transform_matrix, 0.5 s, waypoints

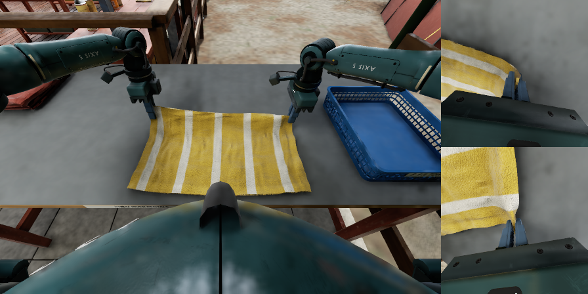R 551 -235 826, 2 -1 -100, 100 1 2, 6. L 550 221 842, -13 -1 -99, 99 0 -13, 3. Base. Head 0 52. Camera 105 0 1240, 62 0 -79, 0 -100 0
right matrix: -0.006 1.000 0.022 0.551 1.000 0.006 -0.011 -0.235 -0.011 0.022 -1.000 0.826; gripper: 0.006
left matrix: -0.001 0.991 -0.133 0.550 1.000 -0.001 -0.011 0.221 -0.011 -0.133 -0.991 0.842; gripper: 0.003
base: 0.000 0.000 0.000
head: 0.000 0.908

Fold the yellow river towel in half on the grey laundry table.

right matrix: -0.005 0.997 0.081 0.534 1.000 0.006 -0.011 -0.234 -0.012 0.081 -0.997 0.859; gripper: 0.007
left matrix: -0.001 0.999 -0.052 0.533 1.000 0.000 -0.010 0.223 -0.010 -0.052 -0.999 0.873; gripper: 0.000
